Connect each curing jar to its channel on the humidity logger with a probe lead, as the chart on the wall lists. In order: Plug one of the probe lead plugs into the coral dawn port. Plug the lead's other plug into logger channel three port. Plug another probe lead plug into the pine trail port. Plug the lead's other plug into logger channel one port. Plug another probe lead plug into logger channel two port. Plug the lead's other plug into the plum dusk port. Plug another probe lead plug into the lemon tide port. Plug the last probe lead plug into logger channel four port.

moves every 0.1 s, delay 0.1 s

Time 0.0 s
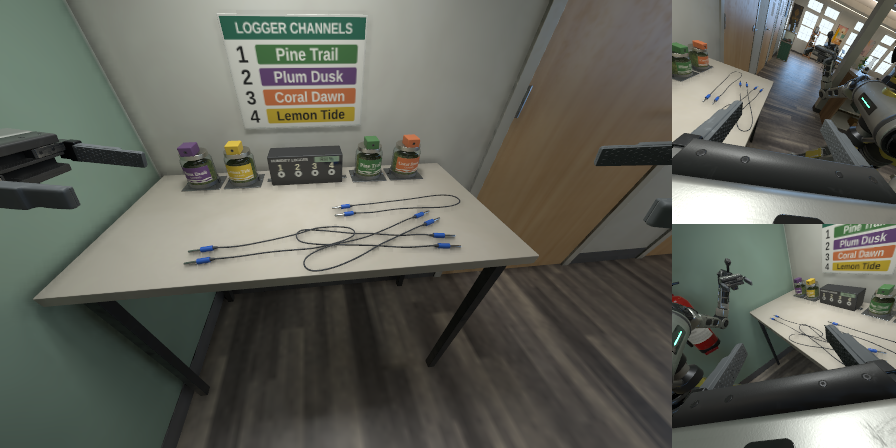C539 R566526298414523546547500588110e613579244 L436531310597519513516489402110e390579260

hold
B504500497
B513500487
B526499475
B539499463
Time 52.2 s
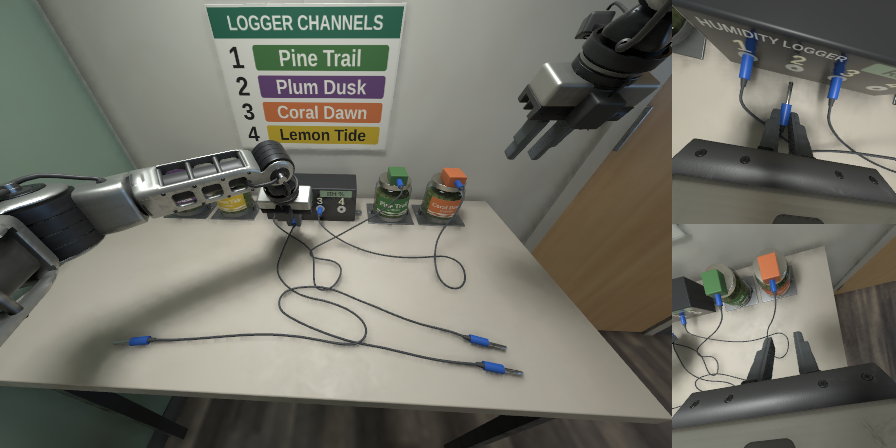C539 R577538342502591541600500495028e616516267 L473594366502592539600500495013e413544302

L501500510
L501499510
L500499511
L500500513
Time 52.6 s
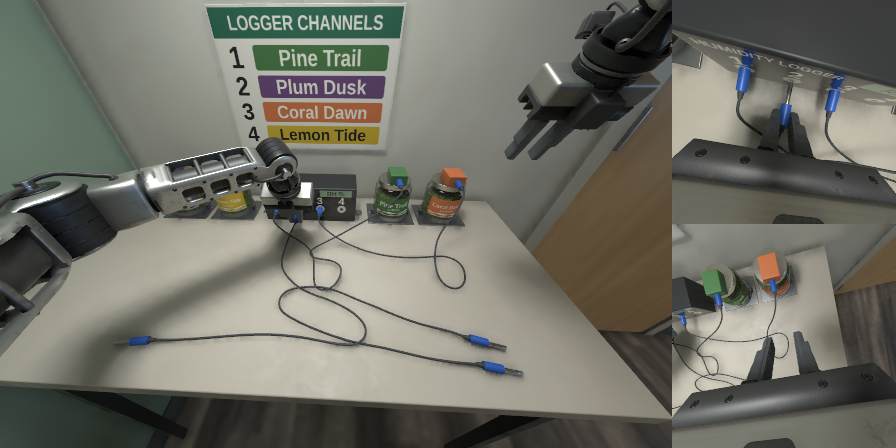C539 R577538342502591541600500495028e616516267 L473594370502593538600500496013e416544304

L500501517
L501500516
L501500517501500500500
L500500518
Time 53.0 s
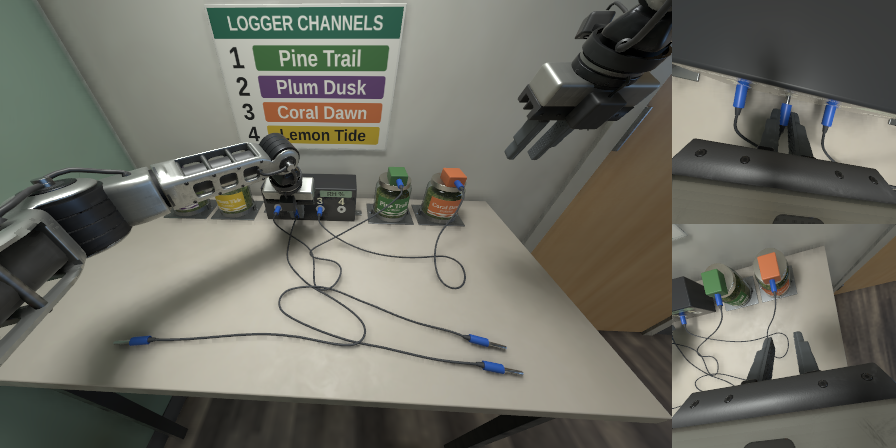C539 R577538342502591541600500495028e616516267 L473594375501593537600500496013e420543306

L500500515
L500500511
hold
L500500507
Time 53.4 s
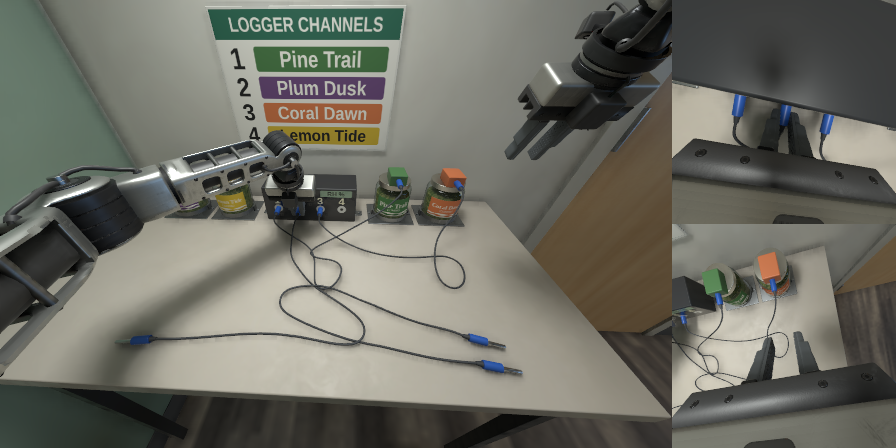C539 R577538342502591541600500495028e616516268 L474594378501593536600500496013e423543307

L500500503
L500500500
L500500498
L500500497
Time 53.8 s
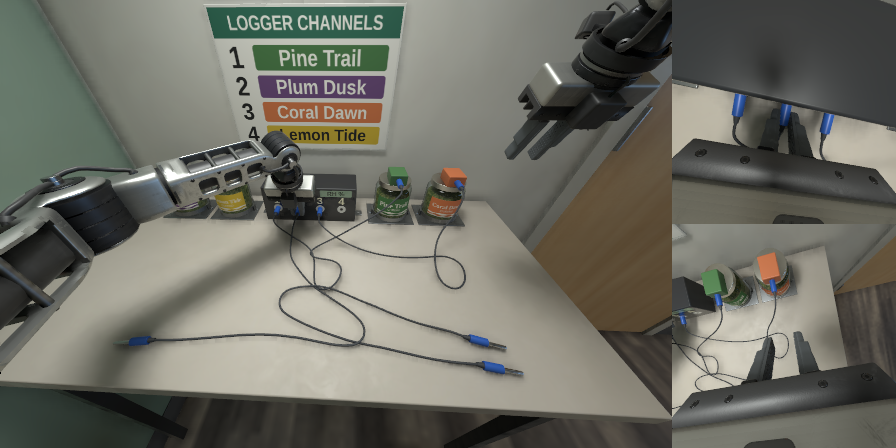C539 R577538342502591541600500495028e616516267 L473594377502593537600500496013e422543306

hold
hold
L500500498500500500515
L500500499
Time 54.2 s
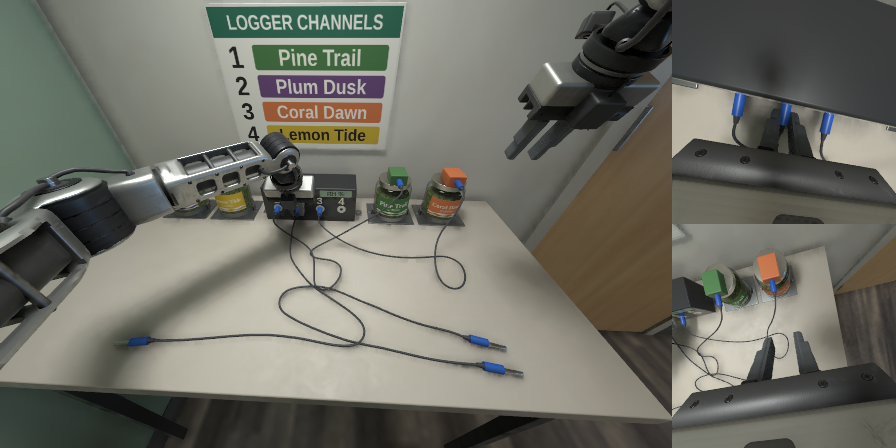C539 R577538342502591541600500495028e616516267 L473594377502592538600500496013e421543305

L500499499
L500497499
L498490493500499500500
L496483486500497500500
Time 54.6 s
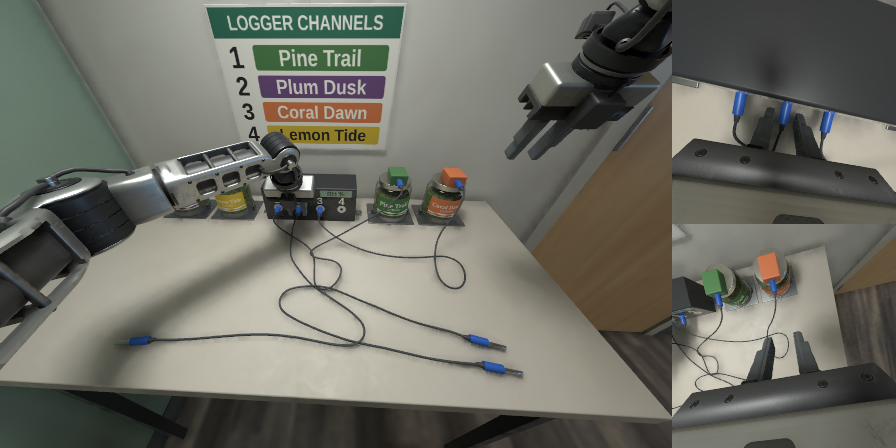C539 R577538342502591541600500495028e616516267 L473594377502592538600500496028e421543305

L489483478500491500500
L483488472500486500500
L479492469500483500500
L478496469499482500500
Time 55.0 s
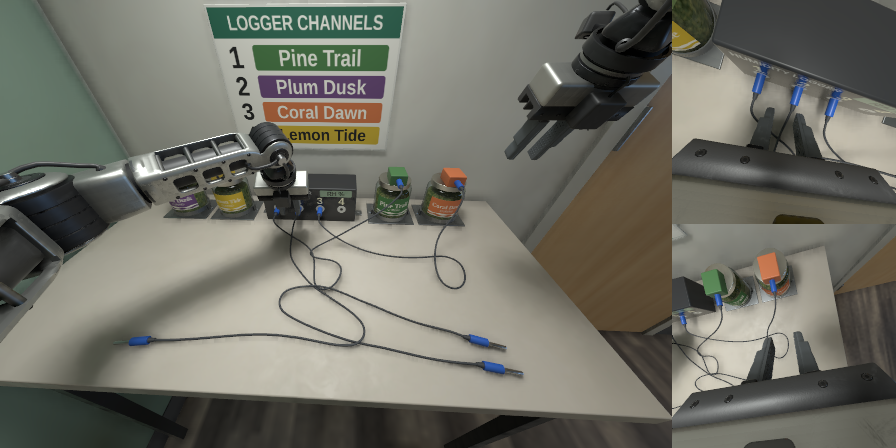C539 R577538342502591541600500495028e616516267 L469587368497592538600500508028e414541303

L478499469499481500500
L478500470500481500500
L478500470500481500500
L478501470499482500500
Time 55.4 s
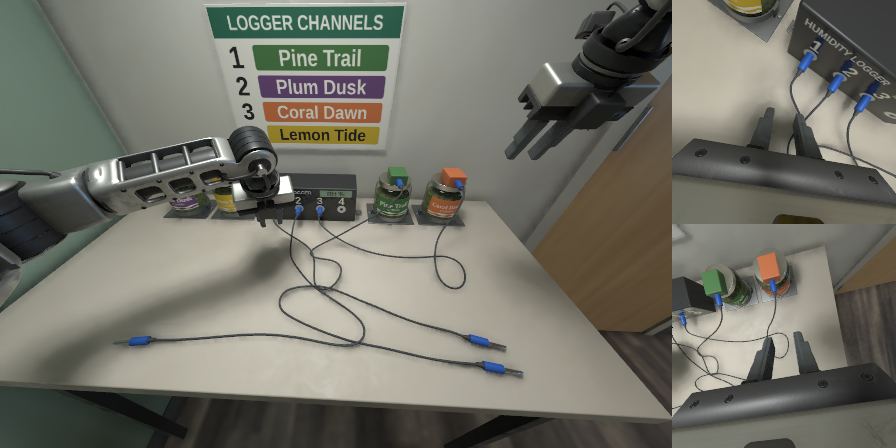C539 R577538342502591541600500495028e616516267 L460586355487592536594499534028e405541298

L478502470499482500500
L478502470499481500500
L479501470499481500500
L479501471499482500500
